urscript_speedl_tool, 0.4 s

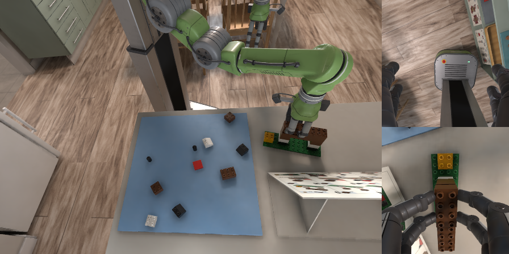R 259 595 371, 0 100 1, 28 -1 96, 25, tips 18 -19 145, 18 22 146, -18 21 146, -18 -19 145. L 220 578 847, 0 100 0, -42 0 -91, 126, tips 18 74 147, 18 -74 147, -18 -74 147, -18 74 147. Base. Camera 1565, -11 83 55, 99 13 0

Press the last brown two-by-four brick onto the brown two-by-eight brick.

speedl(in_tool([-0.002, 0.001, 0.006, 0.00, 0.00, 0.00]), a=5) # right
rq_move(235) # right
set_thumb([0.000, 0.000, 0.000]) # right
set_index([0.000, 0.000, 0.000]) # right
set_middle([0.000, 0.000, 0.000]) # right
set_ring([0.000, 0.000, 0.000]) # right
speedl(in_tool([0.000, 0.000, 0.000, 0.00, 0.00, 0.00]), a=5) # left
rq_move(0) # left
set_thumb([0.000, 0.000, 0.000]) # left
set_index([0.000, 0.000, 0.000]) # left
set_middle([0.000, 0.000, 0.000]) # left
set_ring([0.000, 0.000, 0.000]) # left
set_base([0.000, 0.000, 0.000])
